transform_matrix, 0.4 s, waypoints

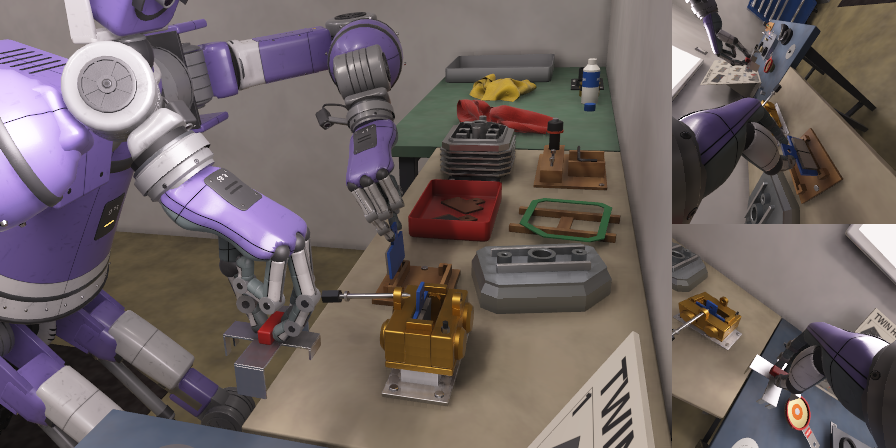R 454 -358 149, 0 0 -100, 100 -4 0, 7, tips 15 36 124, 23 58 125, 5 58 126, -10 43 56. L 480 -4 90, 38 -1 -93, 4 100 0, 9, tips 15 -29 124, 15 -62 125, 7 -43 68, -10 -41 60. Base. Camera 664 -816 431, -28 88 -37, 96 28 -7
right matrix: 0.043 0.999 0.000 0.454 0.999 -0.043 0.000 -0.358 0.000 0.000 -1.000 0.149; gripper: 0.007; thumb: 0.015 0.036 0.124; index: 0.023 0.058 0.125; middle: 0.005 0.058 0.126; ring: -0.010 0.043 0.056
left matrix: -0.924 0.039 0.379 0.480 0.038 0.999 -0.011 -0.004 -0.380 0.004 -0.925 0.090; gripper: 0.009; thumb: 0.015 -0.029 0.124; index: 0.015 -0.062 0.125; middle: 0.007 -0.043 0.068; ring: -0.010 -0.041 0.060
base: 0.000 0.000 0.000

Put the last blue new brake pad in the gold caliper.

right gripper: 0.000; thumb: 0.016 0.049 0.120; index: 0.023 0.053 0.123; middle: 0.006 0.052 0.123; ring: -0.010 0.042 0.056
left matrix: -0.927 0.040 0.373 0.500 0.038 0.999 -0.011 -0.046 -0.373 0.004 -0.928 0.163; gripper: 0.000; thumb: 0.017 -0.048 0.118; index: 0.018 -0.043 0.119; middle: 0.007 -0.044 0.064; ring: -0.010 -0.042 0.056
